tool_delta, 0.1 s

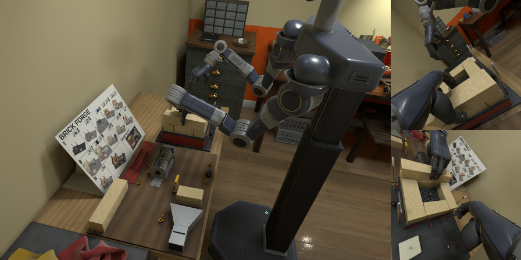R 69 638 1245, 0 100 0, -88 0 -48, 64, tips 15 7 124, 23 86 126, 6 86 126, -10 40 66, -21 39 60. L 8 674 1011, 3 99 15, -22 15 -97, 65, tips 15 -7 124, 23 -87 125, 6 -87 126, -10 -40 66, -22 -39 60. Base. Camera 832, 5 59 80, 100 -8 0

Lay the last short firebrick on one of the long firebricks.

R500500500500500500499t500499500i500500500m500500500r500500500l500500500 L501502484500500499499t500500500i500500500m500500500r500500500l500500500 B500500500
